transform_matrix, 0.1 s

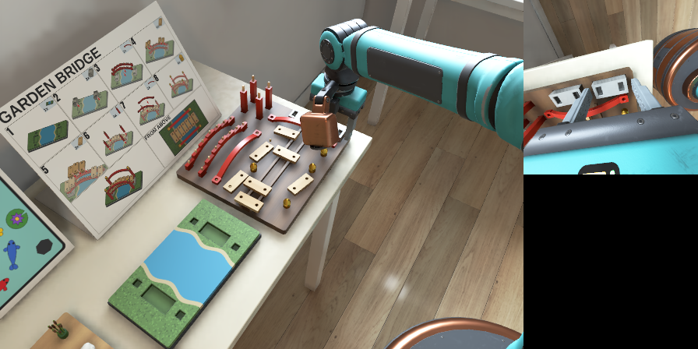R 537 -425 37, 0 1 -100, -98 21 0, 71. Camera 427 311 786, 22 -58 -79, -94 -35 -1
matrix: -0.210 -0.978 0.001 0.537 -0.978 0.210 0.009 -0.425 -0.009 0.001 -1.000 0.037; gripper: 0.071

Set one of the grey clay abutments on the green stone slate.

matrix: -0.203 -0.979 -0.001 0.537 -0.979 0.203 0.010 -0.424 -0.009 0.002 -1.000 0.037; gripper: 0.046
